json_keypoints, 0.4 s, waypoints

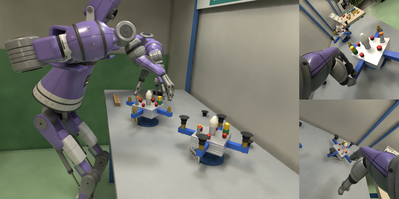R 433 -369 250, 0 0 -100, 100 0 0, 96, tips 15 -12 123, 21 106 124, 4 106 125, -13 107 122. L 434 58 122, 1 0 -100, -57 82 -1, 36, tips 15 -12 124, 15 -82 125, 6 -44 74, -10 -40 66. Base. Camera 502 -1101 468, -10 95 -31, 99 13 6
{"right": {"points": [432.6, -369.4, 370.3, 374.7, -369.2, 250.2, 490.7, -369.2, 250.3], "thumb": [15.0, -12.0, 123.1], "index": [21.1, 105.7, 124.2], "middle": [4.0, 106.2, 125.3], "ring": [-12.5, 106.7, 121.6]}, "left": {"points": [433.7, 58.1, 242.0, 418.3, 80.5, 121.9, 450.6, 34.7, 122.2], "thumb": [14.7, -11.7, 124.5], "index": [15.2, -81.9, 125.4], "middle": [6.3, -43.7, 73.8], "ring": [-10.1, -40.3, 66.2]}, "base": [0.0, 0.0, 0.000]}

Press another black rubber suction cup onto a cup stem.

{"right": {"points": [432.7, -369.1, 370.9, 374.7, -369.1, 250.9, 490.7, -369.0, 250.9], "thumb": [14.9, -11.9, 123.1], "ring": [-12.6, 106.7, 121.6]}, "left": {"points": [432.4, 62.1, 279.4, 416.9, 85.0, 159.3, 449.4, 39.5, 159.5], "thumb": [14.6, -11.9, 124.5], "index": [15.5, -81.3, 125.3], "middle": [6.3, -43.5, 73.2], "ring": [-10.1, -40.6, 66.2]}, "base": [0.0, 0.4, 0.000]}
